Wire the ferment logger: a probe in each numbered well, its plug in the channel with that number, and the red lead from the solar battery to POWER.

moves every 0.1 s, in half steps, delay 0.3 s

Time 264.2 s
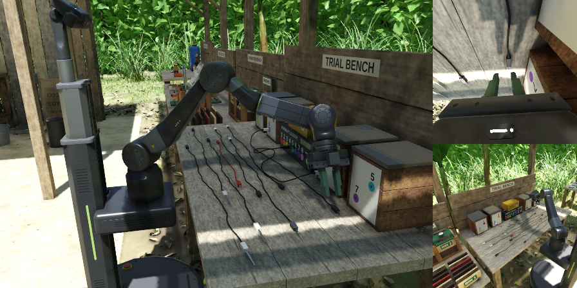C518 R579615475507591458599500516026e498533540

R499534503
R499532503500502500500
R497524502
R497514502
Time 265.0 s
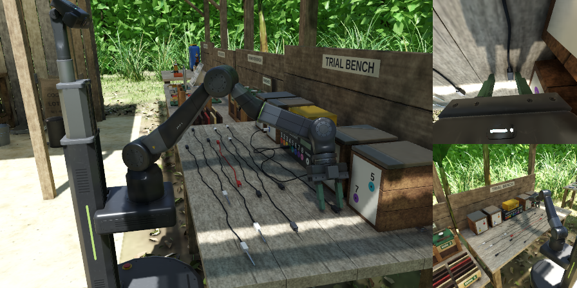C518 R579626475505591458599500513045e501536539

R498496501500500500460
R498498501500500500460
hold
hold
R497498502499500498472
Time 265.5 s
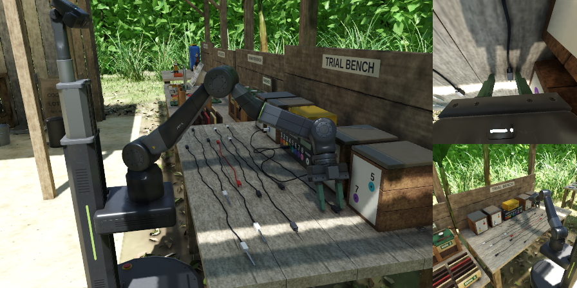C518 R579626475505591458599500513045e501537539

hold
hold
hold
hold
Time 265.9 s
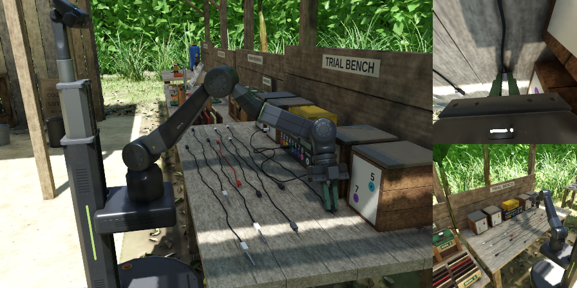C518 R579626475505591458599500513012e501537539

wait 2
R495488503
R490474506
R481452511
R473436521500496500500
R468426544500484500500
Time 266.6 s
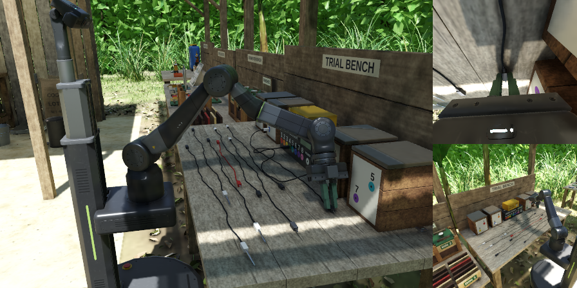C518 R579624476505591458599500513012e501536539

R466430573501472502500
R472446602501458502500
R478466621500446500500
R479478630500442500500
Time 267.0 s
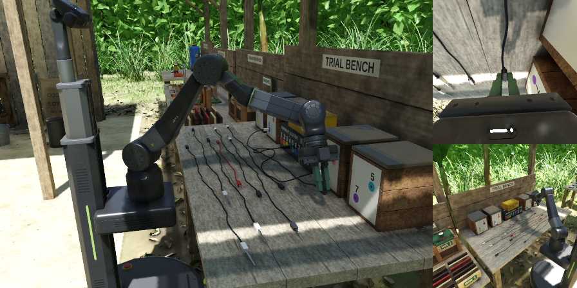C518 R573611482509591459598500521012e492527543

R478486633500440500500
R478492633500440500500
R478494633502440499500
R477498636503440501500
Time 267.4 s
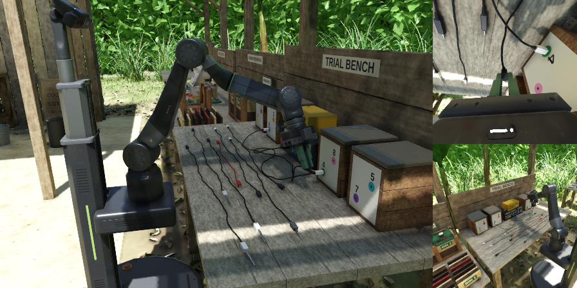C518 R568604509524591465582501558012e477514555

R476502634501440502500
R476508634501442502500
R476514634502442499500
R477522631502442499500
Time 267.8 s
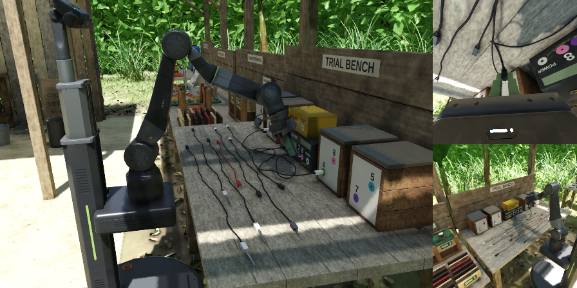C518 R563604538537591479548501588012e463507564

R482530624501444502500
R497534606501454502500
R513536582502466499500
R530530552502480499500
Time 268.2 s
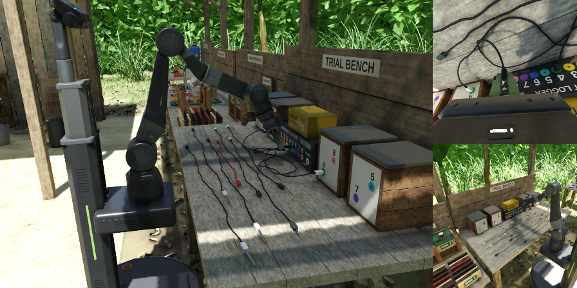C518 R558607567542591497506501600012e456504570

R540524525502492499500
R541518511
R535514505
R527506503
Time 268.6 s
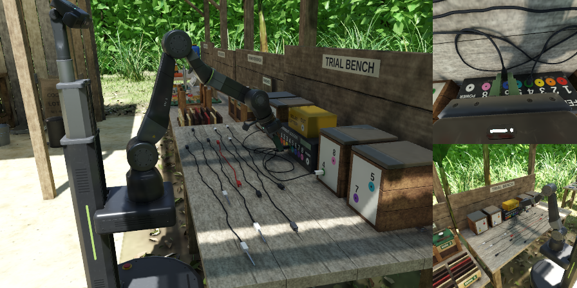C518 R562615582542591506484501599012e462506575

R520500502
R514498501
R513498502
hold
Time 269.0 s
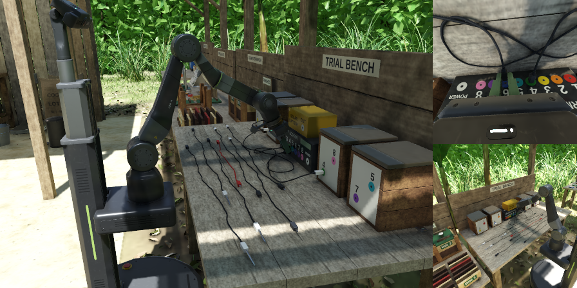C518 R569617583542590507484500599012e469510576

R503496501
hold
hold
R511498503501498497500
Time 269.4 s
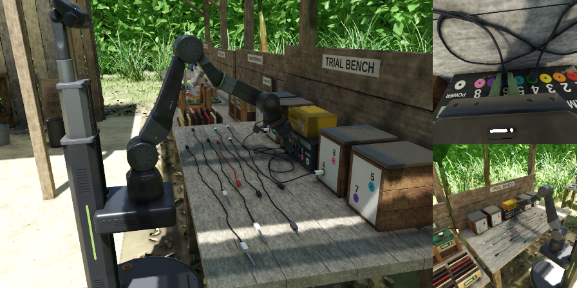C518 R572617584542591506484500599012e471511577

R521498504
R521498504501500495500
R521498504
R516498504
hold
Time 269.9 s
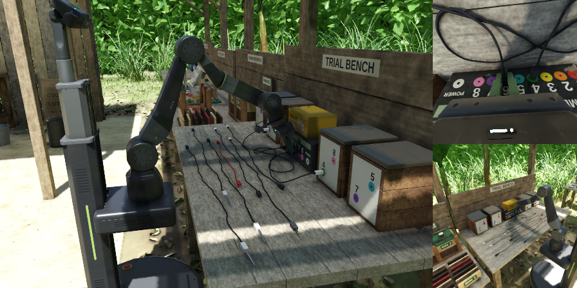C518 R573617584541591507484500599012e473512577

R504496502501500497500
R493496500500500500500
R490496499
hold
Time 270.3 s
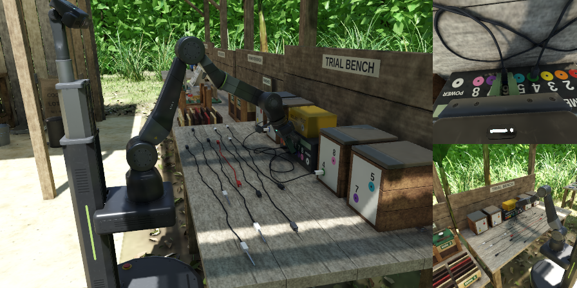C518 R574617584541591507484500599012e474512577

hold
R497496499500500500500
hold
hold
hold
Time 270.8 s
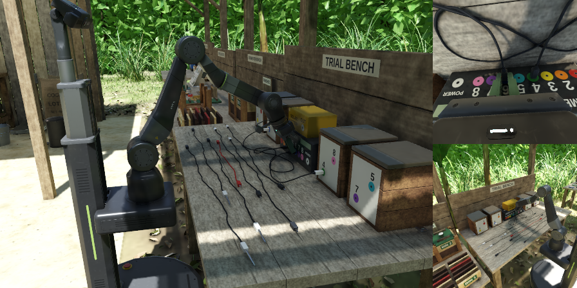C518 R574617584542591507484500599012e473512577

R497498499
hold
hold
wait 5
R497498499500500500511
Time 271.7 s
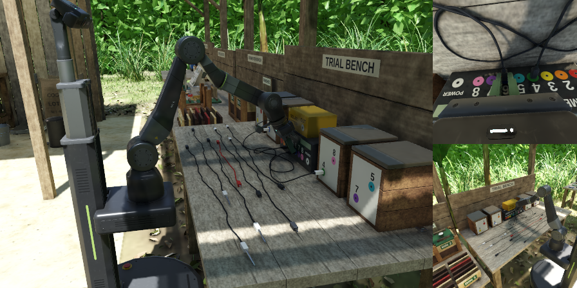C518 R574617584542591507484500599012e473512577

hold
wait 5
R490490499
R480480498
R468464498
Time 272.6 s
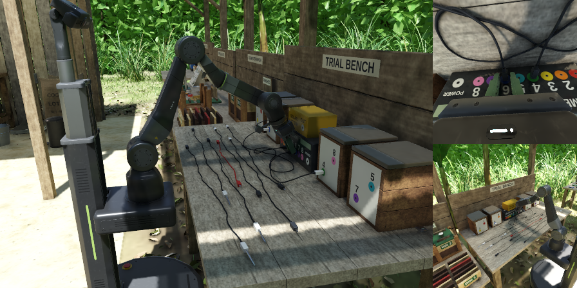C518 R574617584542591507484500599023e473512577

R460450498500498500500
R450444522500494500500
R444452556501490502500
R450472589500484500500
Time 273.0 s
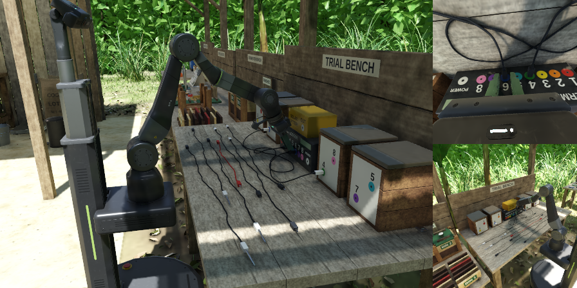C518 R569612584542591507484500599023e468509576

R457492609500482500500
R461500620500480500500
R460502623501478502500
R459504621501478502500
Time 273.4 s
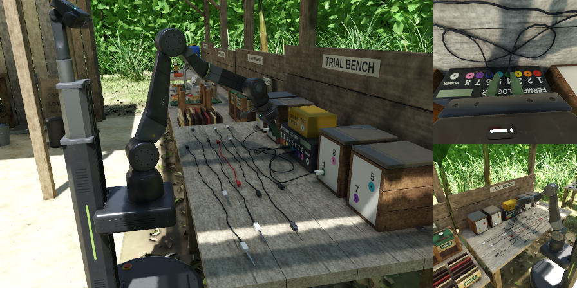C518 R558604598541591511475500597023e456505577

R459502621500478500500
R461502620502478499500
R461502620503480501500
R459502621501480502500
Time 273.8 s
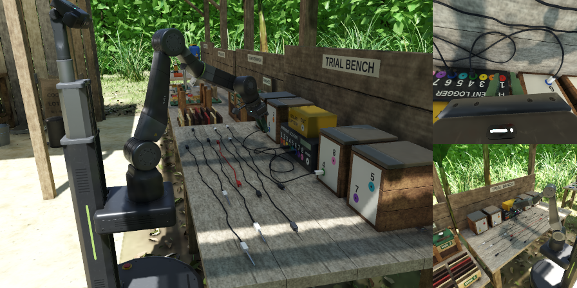C518 R550605624538591516460500592023e453505583

R459502621500478500500
R461502620502478499500
R460502618503478501500
R460502618503478501500
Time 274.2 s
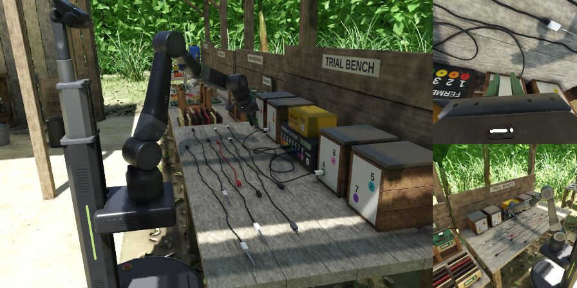C518 R541605651535591522446500584023e453507592

R460502618502480499500
R460502618500480500500
R460500618500478500500
R460500618503478501500
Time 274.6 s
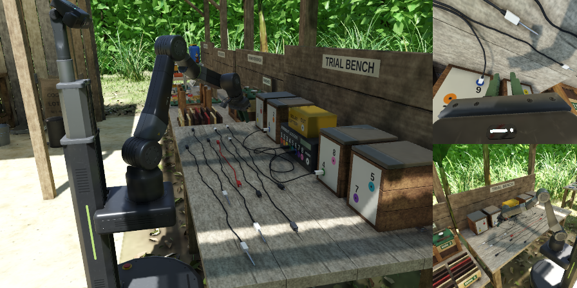C518 R532606677531591528433500574023e453511604

R460500618503480501500
R461502615500480500500
R461506608500480500500
R469516585502484499500
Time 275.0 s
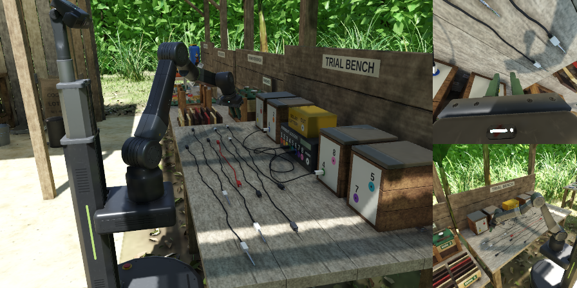C518 R525607700527591532424500565023e453517617

R479528559502488499500
R489530532
R495524512503498501500
R498512501
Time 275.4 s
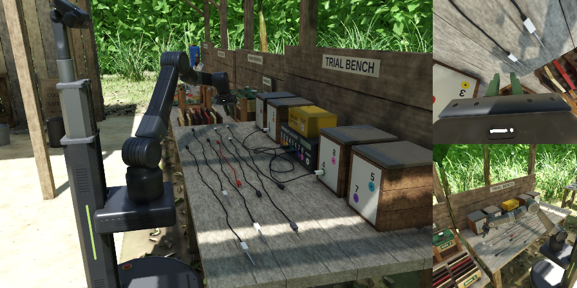C518 R516610725522591535415501553023e453527631

hold
hold
hold
hold
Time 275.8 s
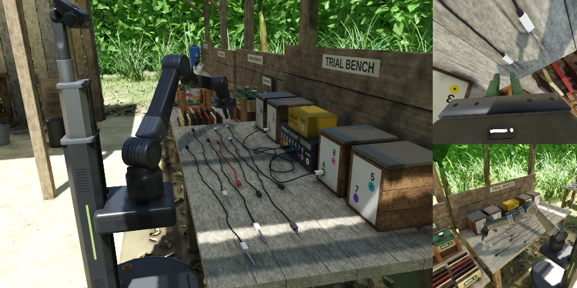C518 R515614728521591536414500551023e453530634

hold
R499498494
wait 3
R499498498500496500500
R497500499500494500500
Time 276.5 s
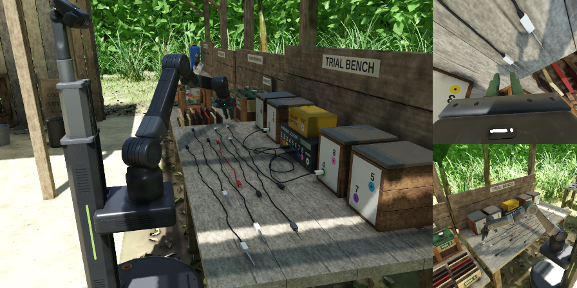C518 R515614728521591537414500551023e453530634

R496502498500488500500
R496502498500482500500
R496504498500474500500
R494506497500468500500
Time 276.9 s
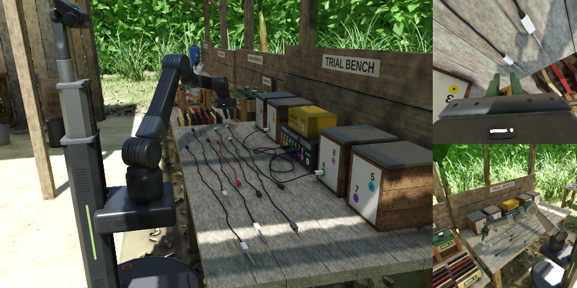C518 R515615728520591537412500548023e454530634

R492510498500462500500
R490510499500456500500
R489510497500456500500
R491510496502458499500
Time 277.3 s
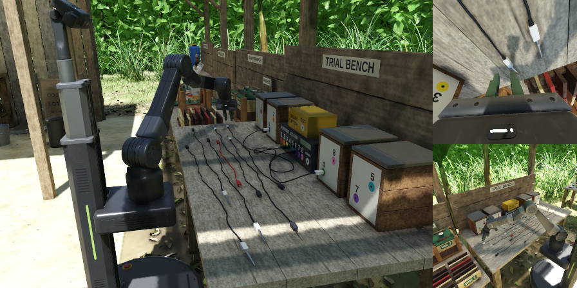C518 R514616727512591540404500528023e455530633

R491510496502462499500
R492512498500470500500
R494520497500480500500
R496526498500488500500
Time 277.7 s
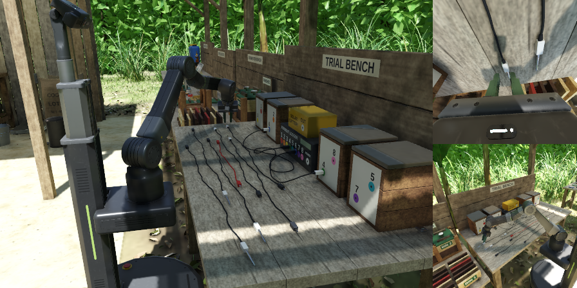C518 R512619727498591542400500496023e459532634

R498522497
R499514498500498500477
R499504498
R499500498
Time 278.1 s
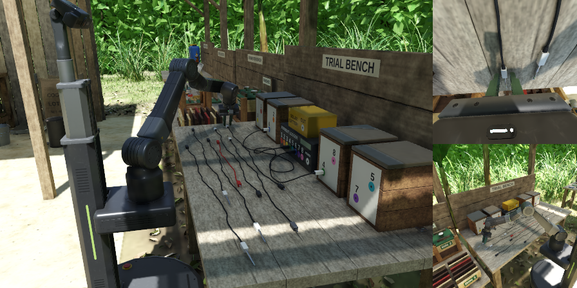C518 R511624727493591542402500482023e461535635

hold
hold
hold
hold
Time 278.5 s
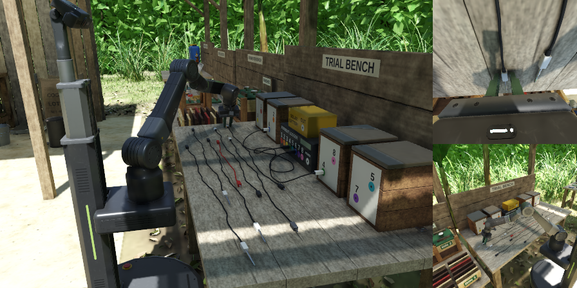C518 R511626727492591541402500482014e462536636

hold
R500486496
R499472491
R500450484500502500500
R504434475500508500500
R512428449500524500500
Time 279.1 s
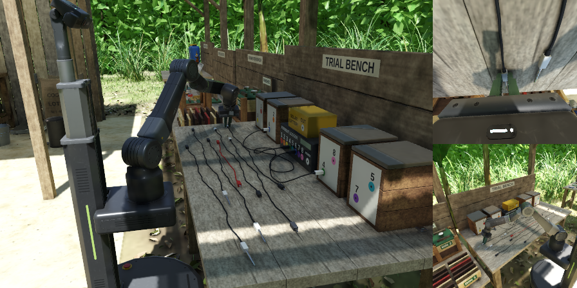C518 R511625727492591541402500482012e462535636

R519432422500540500500
R524448403500552500500
R527468396498560501500
R529478395498564501500
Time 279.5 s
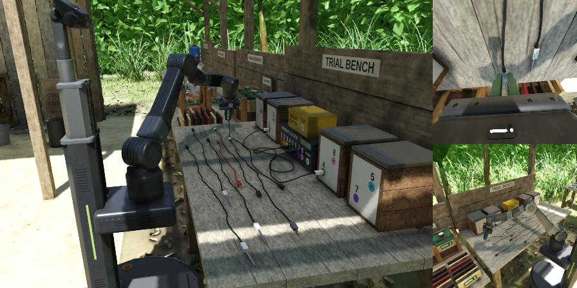C518 R513613721496591542400500491012e459528628

R529476395499564498500
R527476392499564498500
R525476393500564500500
R527478392498564501500
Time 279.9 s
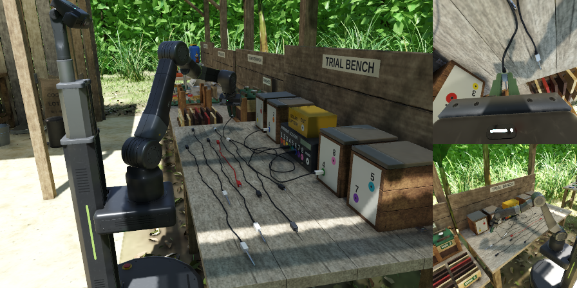C518 R519604699513591540406499533012e453515613

R527478392498564501500
R527478392500564500500
R528480393499562498500
R536488407497554499500
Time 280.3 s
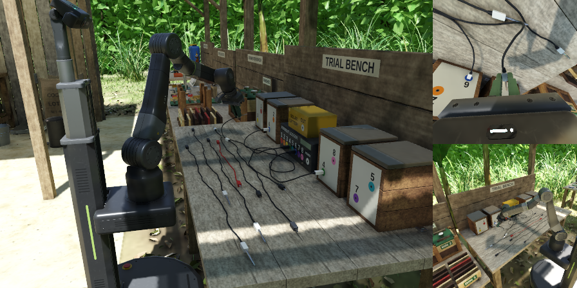C518 R525599676530591529432500573012e447508600

R544496428498544501500
R549508460500528500500
R548514486499512498500
R544516500
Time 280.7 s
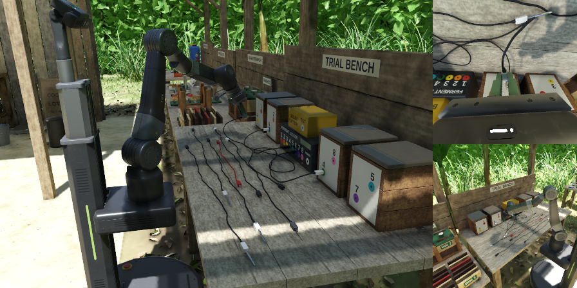C518 R532596654540591512471500596012e445505592

R538514506
R528506504502500499500
R520500502
R514498501
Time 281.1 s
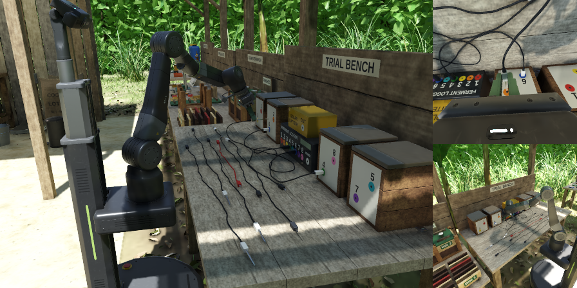C518 R543598649541591506484501599012e451507595

R512498500
R507498500
hold
R499498498
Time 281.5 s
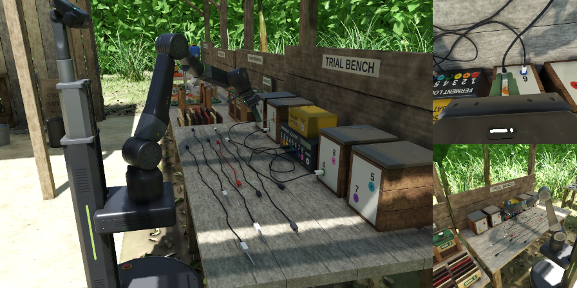C518 R548599651542591507484500599012e455509598

hold
R502498499
R519498501
R540498505
R547500505
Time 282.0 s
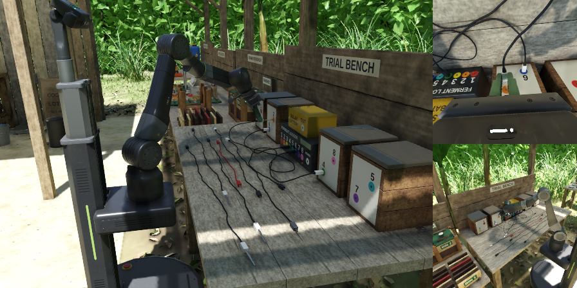C518 R549599651542591507484500599012e456509598

R542500505
R542500505501500497500
R548502507501498495500
R542502505
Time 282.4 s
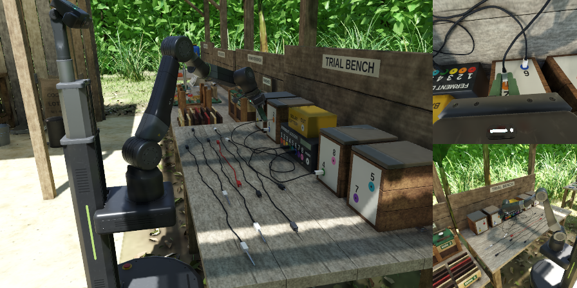C518 R555599652541591507484500599012e460512601

R533502504501500495500
R523502503
R520502502
R509500499502500496500
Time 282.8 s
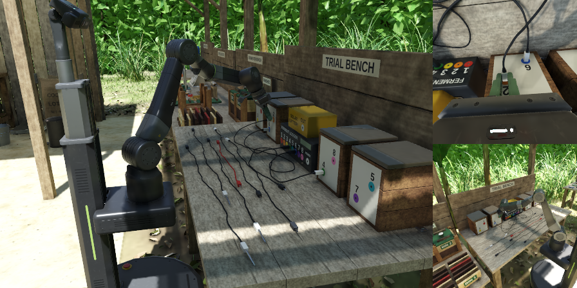C518 R562599653541591507483500599012e465515603

R497498499502500499500
R495498499
hold
R498498497500500500500
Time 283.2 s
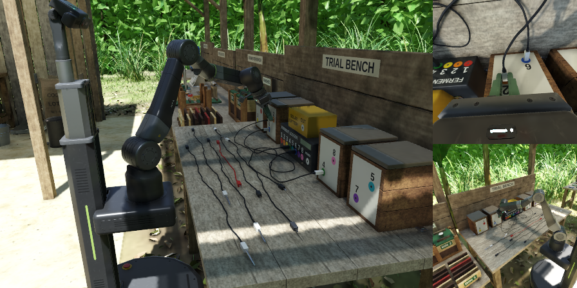C518 R562599653541591507484500599012e465515603

hold
R496498498500500500511
R496498498
hold
hold
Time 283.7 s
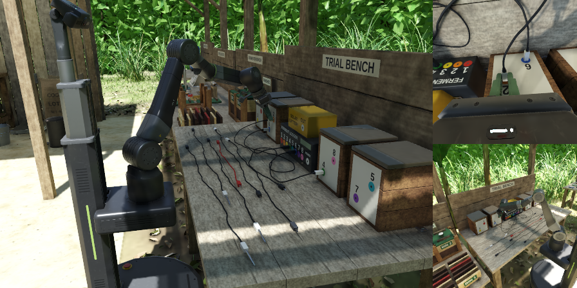C518 R562599653541591507484500599012e464515603

R496496498
R492490498
R484478496
R470458492
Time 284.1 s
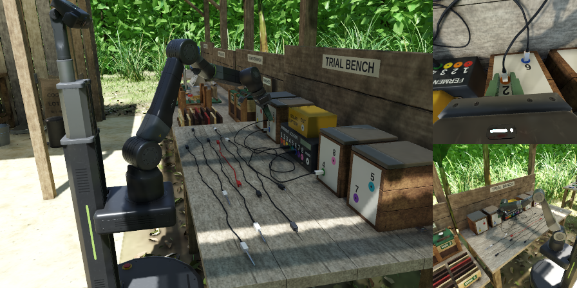C518 R561599653541591507484500599023e464514602

R459446482500504500500
R460452447500516500500
R469468407500528500500
R483492380500536500500
